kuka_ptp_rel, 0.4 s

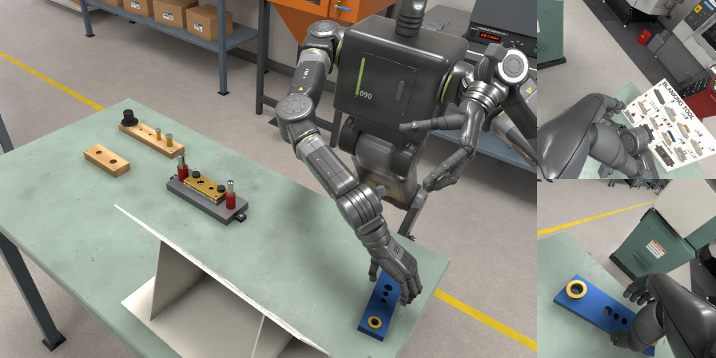R joints 76 -17 -85 46 98 -58 -44, 438 254 51, 1 0 -100, -16 99 -1, 58, tips 15 11 124, 21 84 126, 4 83 125, -12 84 122, -28 86 109. L joints 69 59 -25 138 68 -103 145, 405 216 369, 57 -68 -47, -55 -73 40, 96, tips 15 12 123, 21 -106 124, 4 -106 125, -13 -107 122, -28 -104 102. Torso joints 346. Base. Camera 1087 369 816, -63 -45 -63, -61 79 5

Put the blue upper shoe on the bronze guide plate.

R: GRIP(68.8)
R: SET_little({little_x -0.2, little_y 1.1, little_z 0.0})
